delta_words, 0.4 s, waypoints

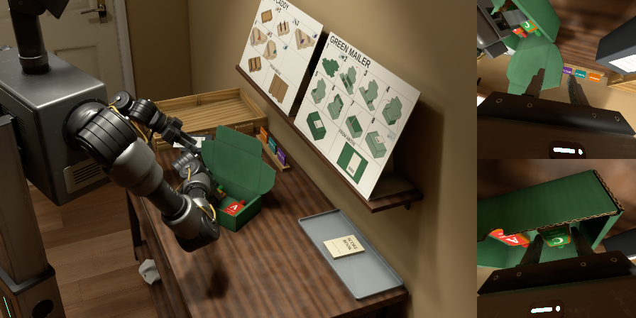R -98 1146 1527, 32 85 42, -80 0 61, 55. L -159 1022 1641, 77 64 3, -12 11 99, 45. Base. Camera 1969, 0 55 84, 100 0 0

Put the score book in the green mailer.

R right 20 up 57 near 23 L right 0 B500500500
